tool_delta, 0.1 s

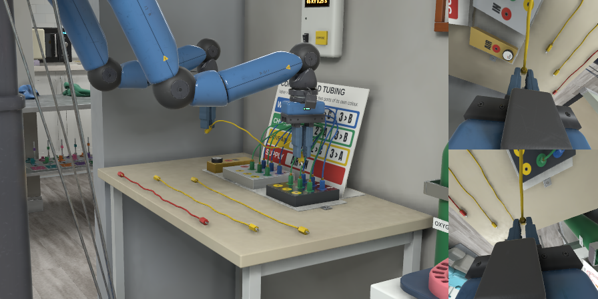R 189 304 1503, 0 100 -2, 97 0 26, 14. L -49 305 1924, -1 100 1, -69 1 -72, 14. Base. Camera 466, 0 20 98, 100 -1 0

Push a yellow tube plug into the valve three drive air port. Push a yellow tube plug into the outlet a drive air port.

R509499492500506517486 L506501492500507484486 B500500500
